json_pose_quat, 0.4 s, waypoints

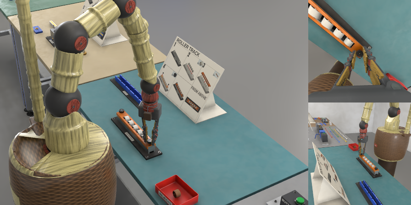R 424 143 80, -1 0 -100, 78 -63 -1, 23. Camera -253 -1412 1372, 34 77 -55, 91 -41 0
{"arm": {"position": [0.424, 0.143, 0.080], "rotation": [0.001, -0.902, -0.432, 0.003], "gripper": 0.023}}

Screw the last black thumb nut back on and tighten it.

{"arm": {"position": [0.425, 0.143, 0.081], "rotation": [-0.002, -0.939, -0.344, 0.001], "gripper": 0.015}}
